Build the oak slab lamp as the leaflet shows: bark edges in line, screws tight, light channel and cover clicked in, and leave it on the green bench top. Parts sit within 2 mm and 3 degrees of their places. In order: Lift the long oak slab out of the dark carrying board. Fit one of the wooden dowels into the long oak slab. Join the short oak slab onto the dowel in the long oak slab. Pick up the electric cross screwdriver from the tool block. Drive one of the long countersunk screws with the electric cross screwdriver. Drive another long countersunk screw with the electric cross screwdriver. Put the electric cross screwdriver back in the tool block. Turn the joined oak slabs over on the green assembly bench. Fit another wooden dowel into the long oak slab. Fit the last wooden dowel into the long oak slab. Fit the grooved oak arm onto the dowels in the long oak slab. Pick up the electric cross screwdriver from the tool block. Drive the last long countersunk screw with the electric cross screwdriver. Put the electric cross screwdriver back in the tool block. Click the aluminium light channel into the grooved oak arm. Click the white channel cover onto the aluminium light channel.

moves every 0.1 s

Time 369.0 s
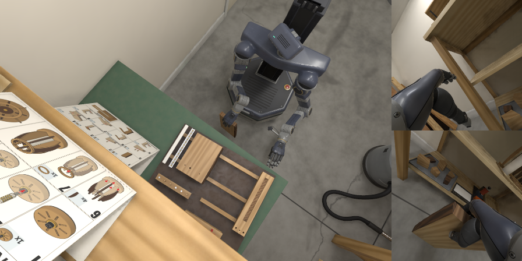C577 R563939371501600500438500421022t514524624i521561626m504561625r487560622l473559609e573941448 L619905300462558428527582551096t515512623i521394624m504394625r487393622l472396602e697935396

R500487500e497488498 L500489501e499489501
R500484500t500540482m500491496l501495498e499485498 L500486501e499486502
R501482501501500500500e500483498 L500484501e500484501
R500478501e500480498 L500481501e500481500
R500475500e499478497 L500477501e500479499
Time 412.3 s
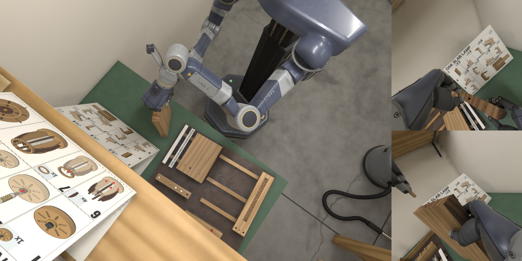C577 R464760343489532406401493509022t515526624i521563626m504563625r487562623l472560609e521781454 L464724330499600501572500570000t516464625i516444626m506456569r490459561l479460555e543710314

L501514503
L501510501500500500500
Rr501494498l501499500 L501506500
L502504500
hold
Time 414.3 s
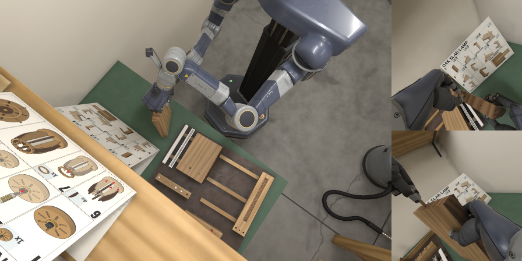C577 R464760343489532406401493509022t515526624i521563626m504563625r487562623l472561609e521781454 L464731331503600501571497570000t516464625i516444626m506456569r490459561l479460555e543713315

hold
hold
L501500500
L501502500
L501503500
L502503501
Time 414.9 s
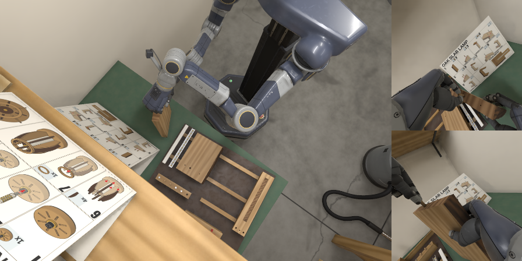C577 R464760343489532406401493509022t515526624i521563626m504563625r487562623l472561609e521781454 L464732331503600501571497570000t516464625i516444626m506456569r490459561l479460555e543714314

L502501501
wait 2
Lt500498499i500502499
Rl499499500 Lt500501500i500501500
Lt500502500i500499500
Lt500503500i500497500
Lt500504500i499496500
Li499496500
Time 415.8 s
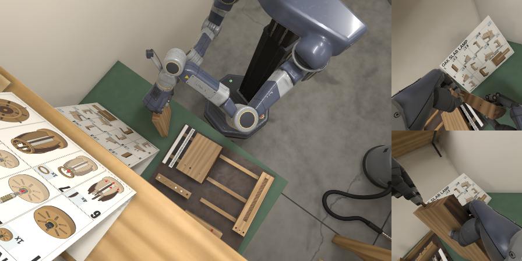C577 R464760343489532406401493509022t515526624i521563626m504563625r487561623l471560609e521781454 L464732331503600501571497570002t515466624i516441626m506456569r490459561l479460555e543714314

Li499496500m500500502r500500502l500500501
Rl500498500 Ll500501502
Lm500500502l500501504
Lm500500502r500500502l500501503
L501497500m500500502
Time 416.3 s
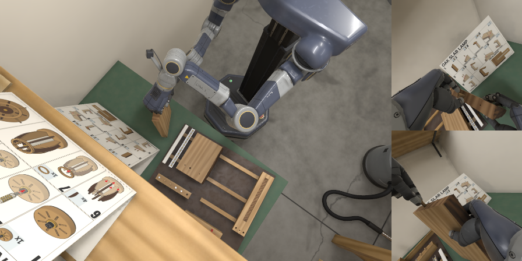C577 R464760343489533406401493509022t515526624i521563626m504563625r487561623l471560609e521781454 L464732331503600501571497570006t515468624i515438626m507456571r491459563l479461558e543714314

Rl501497499 L501492501m500500502r499500502l500500501
L501489501m500500502r499500502
L501488501e499489500
L502491501e498491501
L502495501r500501501
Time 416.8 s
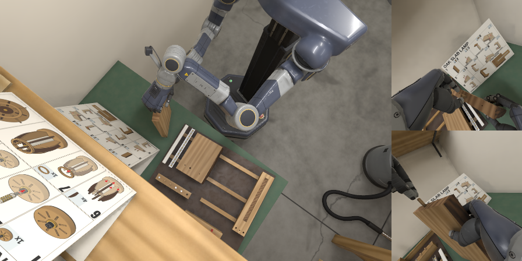C577 R464760343489532406401493509022t515526624i521563626m504563625r487561623l472560609e521781454 L464728331503600501571497570006t515468624i515437626m507457574r490459565l478461559e542711315

hold
hold
Lt500496500i501505500
Lt500495500i501506500
Lt500495500i501506500
Lt500495500i501506500
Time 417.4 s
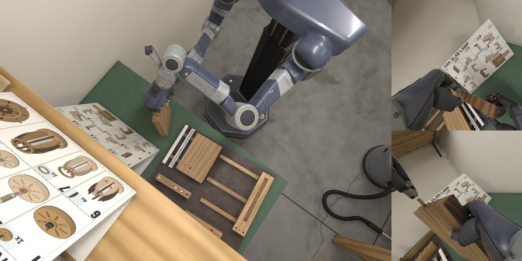C577 R464760343489532406401493509022t515526624i521563626m504563625r487561623l472560609e521781454 L464727331503600501571497570000t516464625i516443626m507457574r490460566l478461559e542711315

Lt499495500i500506500
Lt499495500i500506500
hold
L501501500t501487496i502514495m500500499r500500499
L501503500t502481492i503519492m500500497r500500497l501500497
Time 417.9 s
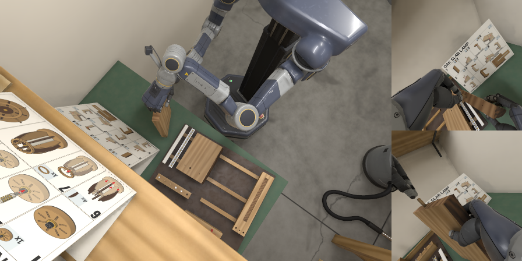C577 R464760343489532406401493509022t515526624i521563626m504563625r487561623l472560609e521781454 L464728331503600501571497570000t515460625i517449625m507456574r490460566l478461559e542711315

L502506500t501492497i501506498
L502507501t501497499i500501500m500500497r500500497
L501508501t501495499i500503499m500500498r500499498l500499499
L501509500t501494498m500500498r500499498l500499499
L502511500t502484494i502512495
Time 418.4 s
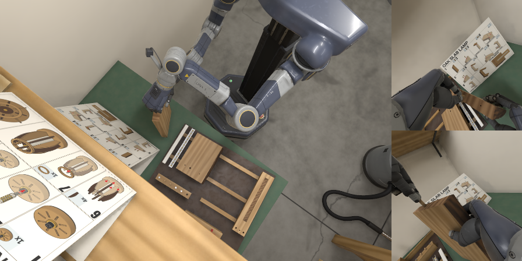C577 R464760343489532406401493509022t515526624i521563626m504563625r487561623l472560609e521781454 L464731331503600501571498570000t514461625i518450625m507456570r490460562l479460556e543713314

L502513500i502513494
R501499501500500500500 L502515500t501490497i501508497
L502517501i500508497m500500501r500500501l500501501
L502517500
L501511496t502489497i500506498
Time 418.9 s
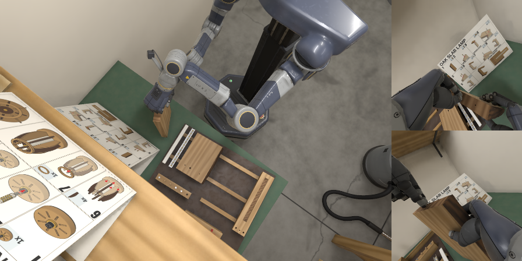C577 R465760342490532406401492508022t515526625i521563626m504562625r487561622l472560609e521781454 L464736332503600501572498570000t513460625i518454624m507456570r490460562l478460556e543716314

Lt503487496i501506497
Lt503486496i501508497
Lt504484495i502509496
Lt504483495i502510496
Li501511495r500500499
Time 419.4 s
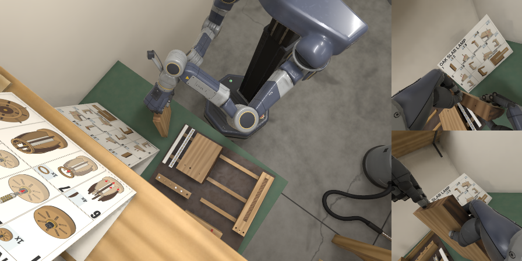C577 R465760342490532406401492508022t515526625i521563626m504562625r487561622l472560609e521781454 L464736332503600501572497570000t514460625i521453624m507456570r490460562l478461556e543716314

L502501497t502491497i497504498m500500501r500500501
L502496497t501505499i496492501m500500503r500500502l501500502
L501486497t501515499i496479501m500500504l501501502
L502477498500500500500t501515499i497475501r500500502l500500502
L503473500t501512500i497477500r500500502l500500502e497480501
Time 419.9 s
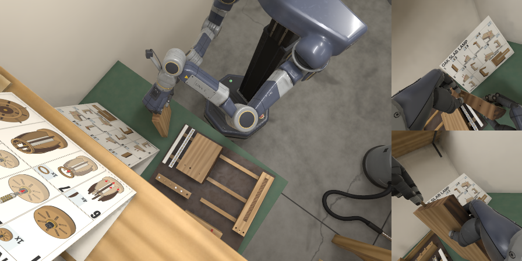C577 R464760342489532406401493509022t515526624i521563626m504562625r487561622l472559609e522781454 L464731331504600501571497570009t515471624i517437625m507457574r490460564l479461558e542713315

L502474501i498491500
L501480500t500502500i499500500
L501488501
L501494501
hold
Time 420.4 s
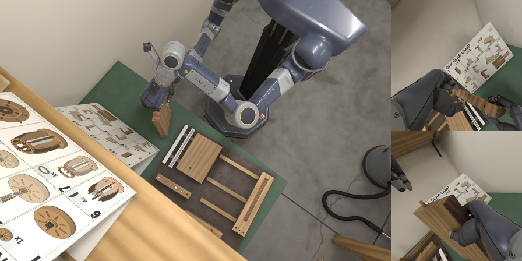C577 R464760342489532406401493509022t515526624i521563626m504562625r487561622l472559609e521781454 L464722331504600501571497570018t515476624i515429625m507456574r490460566l478461560e541707315

L502499501
hold
hold
Lt515495501i500491501m499500505r500500501
Lt540475492i501468498m498489532r500500517l500500504
Lt551455477i504443484m496446551r496474548l497492530
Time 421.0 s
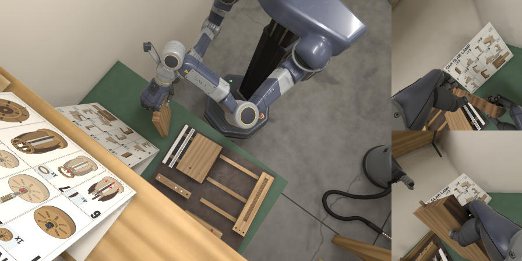C577 R464760342489532406401493509022t515526624i521563626m504562625r487561622l472559609e521781454 L464722331504600501571497570017t542464622i515409626m505454594r490461576l479461562e541707315

Lt537440461i509444477m497401529r493422546l487458544
Lt502439455i509459475m500402495r492402516l478425525
Lt488461470i508482485r496425488l482430500
Lt487484489i504496496m502489492r500467482l492464489
Lt495500502i498511510m500509506r500489491l499490493
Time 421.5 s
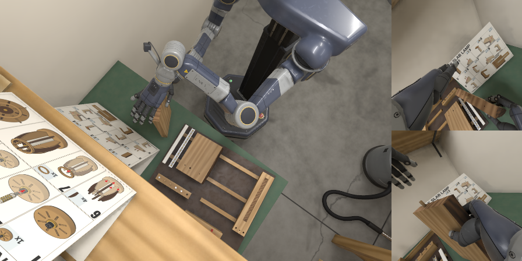C577 R464760342489532406401493509022t515526624i521563626m504562625r487561622l472559609e521781454 L464722331504600501571497570027t559398575i526360600m504352608r483360603l458386593e541707315

Lt497514510i491540525m499545520r501519512l500504503
Lt490528513i491572526m500587501r503567516l507535511
Lt478540508i496578513m502591464r507596484l517569493
Rl502498500 Lt469543496i499553501m503558451r507577454l518566468
Lt475532493i500522497m502518464r504535453l506540459
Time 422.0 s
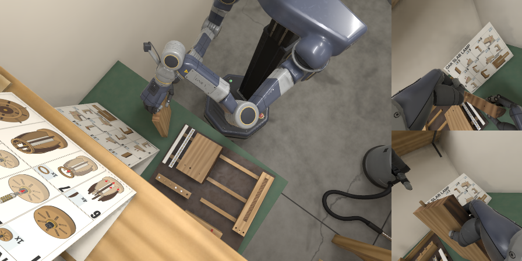C577 R464760342489532406401493509022t515526624i521563626m504562625r487561622l472560609e521781454 L464722331504600501571497570000t532443585i517446626m506455581r490459582l472459579e541707315

Lt485517495i499505499r501506477l504511474
Lt495505498i500503499m500501496r500501493l504501492
Lt497503498i501505499r500499495l502499495
L502500501499502503500
L503502501498504506500
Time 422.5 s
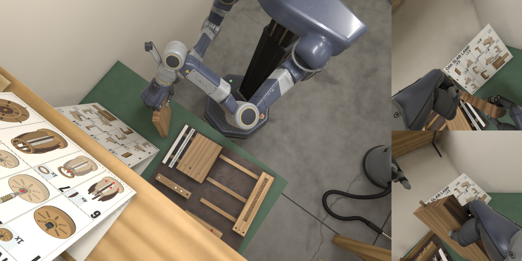C577 R464760342489532406401493509022t515526624i521563626m504562625r487561622l473560610e521781454 L464722331501600500573500568000t521455580i517452625m506457575r490460566l478461560e542708315

L504504500496506510500
L505505500495508513500
L505506500495509514500
L505506500495509514500
L505507501495509513500
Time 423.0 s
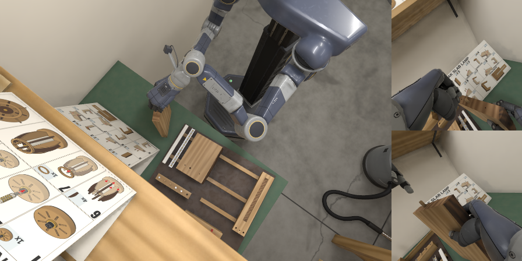C577 R464760342489532406401493509022t515526624i521563626m504562625r487561622l473560610e521781454 L464725331476597492580524555000t521456580i518452625m506457574r490460566l478461560e551718307

Rt502537485m500491497l500498499 L504507501496508511500
L503508501498505507500
L502510502499502503500e509509496
L501510502
L501509500
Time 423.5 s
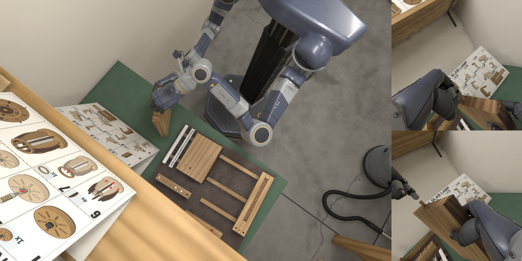C577 R464760342489532406401493509022t515526625i521563626m504562626r487561622l472559609e522781454 L465730331467594491581533549000t521456580i518452625m506457574r490460566l478461560e558725304

L501509500
L502508501500500501500
Rt502538484m501491496r500495498 L502508501i500501500
L501511501
L501513500
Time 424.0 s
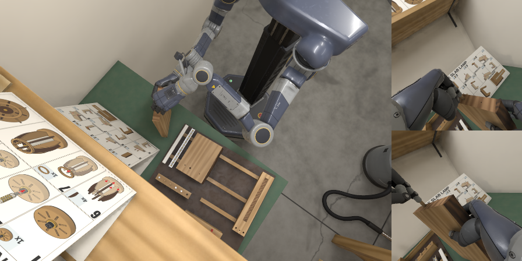C577 R465760343489532406401492509022t515526624i521563626m504562626r487561622l472560609e522781454 L465732331465593491580535549000t521456580i518452624m506457574r490460566l478461560e559728304

L500514500
Li499500500
hold
hold
L501515500
L501518500
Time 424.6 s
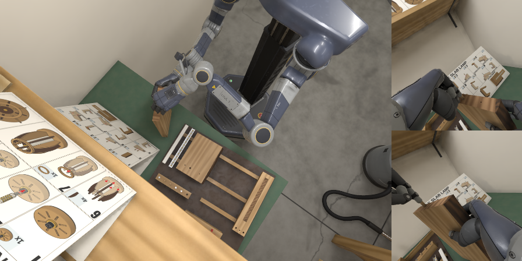C577 R465760343489532406401493509022t515526624i521563626m504562626r486561622l472559609e521781454 L465733331464593491580536549000t521456580i517452625m506457574r490460566l478461560e559729304

L500520500
L500520500
L500520500
hold
hold
L500515499
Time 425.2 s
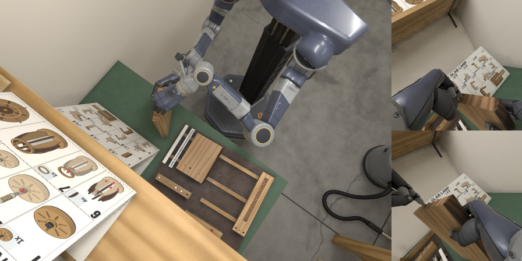C577 R465760343489532406401492509022t515526624i521563626m504562626r486561622l472559609e521781454 L465734331464593490579536549000t521456580i517452625m506457574r490460566l478461560e560730304

L500511499
L500504500e498495499
L500496500500500497500
L501485500
L501476501
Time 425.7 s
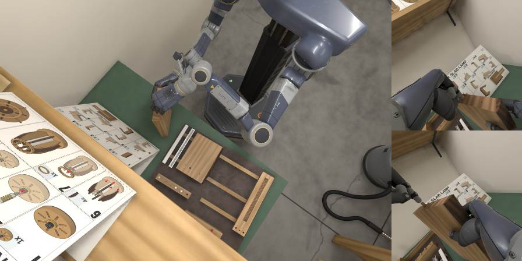C577 R464760343489532406401493509022t515526625i521563625m504562626r486561622l472559609e521782454 L465732331467594491581533549000t521456580i517452624m506457574r490460566l478461560e558726303

L502474501
L502478501
L502485501
L501490501
hold
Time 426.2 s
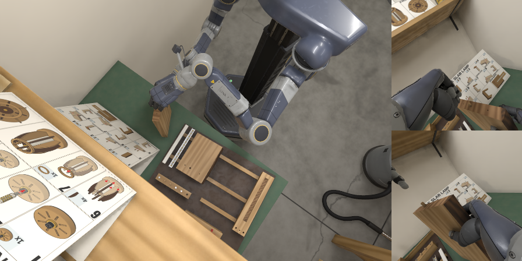C577 R464760343489532406401493509022t515526625i521563625m504562626r486561622l472559609e521781454 L465721331467594491581533549000t521456580i517452624m506457574r490460566l478461560e555721304

hold
hold
R501499501
R499499501 B498499502
R497499500 B496498504
R496499501500501500500 B494497506
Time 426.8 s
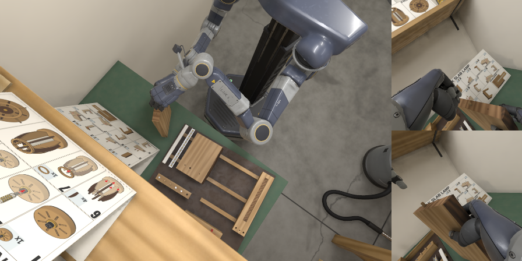C577 R464760342490532406401493508022t515526625i521563625m504562626r486561622l472559609e520781455 L466721331467594491580533550000t521456580i517452624m506457574r490460566l478461560e556720305

R494500501500502500500t501537485l500499500 B493496508
R492499500500502500500 L502499501 B491495510
R491499500500503500500 B490494512
R489499500500503500500 B489494513
R489499499500503500500 B488493514
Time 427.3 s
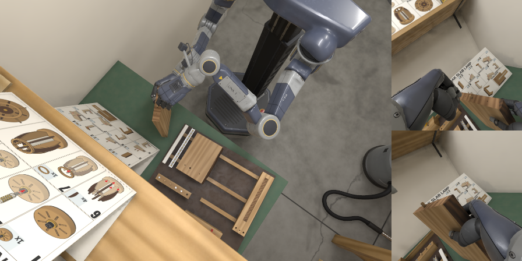C577 R464760343490532406401493509022t515526625i521563625m504562626r486561622l472560609e517780456 L472721332468594489578533553000t521456580i517452624m506457574r490460566l478461560e563720309

R488499499501503500500 B487493514
R488499499501503500500 B486492515
R487499500500503500500 B486492515
R487499500500503500500e486495497 B486492516
R487499500500503500500e486494497 B487493515
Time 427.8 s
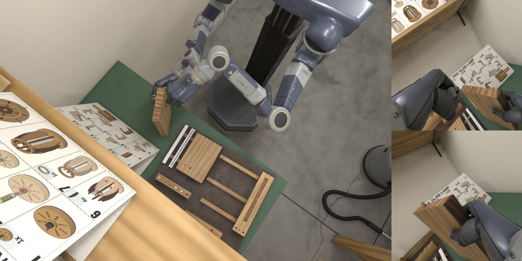C577 R464760343490533406401493508022t515526625i521563625m504562626r486561622l472560609e511778458 L480721334468594487575533558000t521456580i517452624m506457574r490460566l478461560e572720316

R488499499500503501500 B487493514
R489499499500503501500 B488493513
R491499500500503500500 B489494513
R491499500 B490495511
R493499499500501500500 B492495509
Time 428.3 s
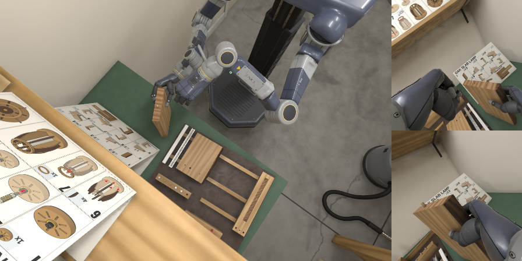C577 R464760343490532406401493508022t515526625i521563626m504562626r486561622l472560609e509777460 L487721335469594486572533561000t521456580i517452624m506457574r490460566l478461560e580720322

R495499500500502500500 B494496507
R497499500 B495497505
R498499500 B497499503
hold
hold
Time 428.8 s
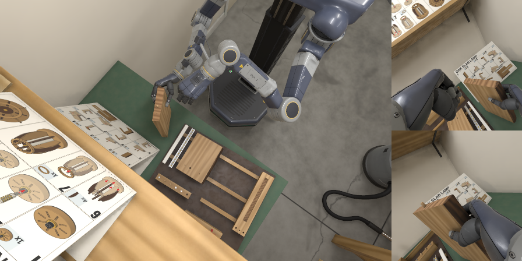C577 R464760343490532406401493508022t515526625i521563626m504562626r486561622l472560609e508776460 L489721336469594485571533562000t521456580i517452624m506457574r490460566l478461560e583720324

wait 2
R501498501
Lt500500503i500496501m500500501
Lt499503520i499481504m499498513r500501506l500501502
Rl501497499 Lt497522540i500464504m498487534r499497528l501503516
Lt495545540i503449500m498457547r498469552l498487540
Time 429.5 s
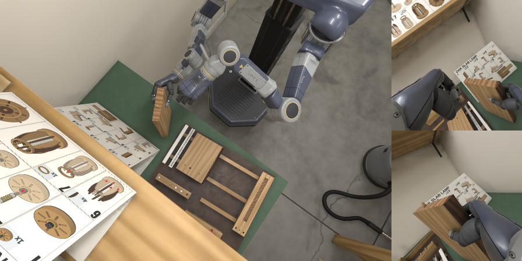C577 R464760343490532406401493508022t515526625i521563625m504562626r486561622l472560609e508776460 L489721336469594485571533562000t520459600i517438628m505455589r490461575l478463564e583720324

Lt496549524m499446536r498441548l494454546
Lt498536505i504473495m500453516r499443526l493434525
Lt499518498m500474502r499461504l496451504
Lm500488500r500483498l499475493
Ll500492496
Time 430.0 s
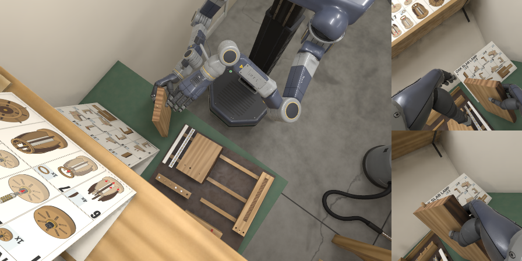C577 R464760343490532406401493508022t515526625i521563625m504562626r486561622l472559609e508776460 L489721336469594485571533562096t515511623i521397625m504396626r487396622l472401605e583720324

Lt500499500i500501500m500501500r500499499l501502501
L502501500499500501500t500491501i500509500m500510499r500510500l501506503
L503504500498500503500t500484501i500511500m500511499r500512500
L506508499496500505500t500485501m500512500r500512500l500507503
L508513497494500508500t500488500i500509499m500513500r500512500l500513503
